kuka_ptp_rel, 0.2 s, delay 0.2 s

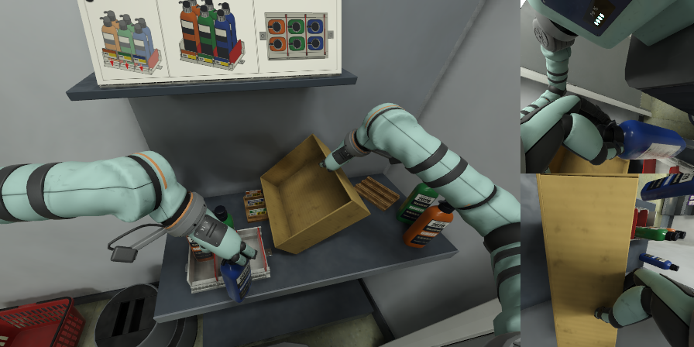R joints 39 64 -16 112 99 -96 -53, 521 -312 1079, 73 -31 -61, -10 83 -55, 0, tips 13 34 104, 17 44 105, 3 45 106. L joints 85 52 -67 130 118 -60 -18, 292 -6 1084, 20 -15 -97, 54 84 -2, 23, tips 13 -21 104, 16 -57 105, 3 -57 105. Torso joints 300. Base. Head -11 38. Camera 115 -18 1436, 73 -15 -67, -19 -98 1

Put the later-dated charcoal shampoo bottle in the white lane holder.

R: PTP_REL {A1 -1.50, A2 -0.61, A3 0.03, A4 -0.02, A5 -1.61, A6 1.21, A7 -1.07}
R: SET_index({index_x 0.0, index_y -0.1, index_z 0.0})
R: SET_middle({middle_x -0.3, middle_y -1.5, middle_z -0.7})
L: GRIP(7.5)
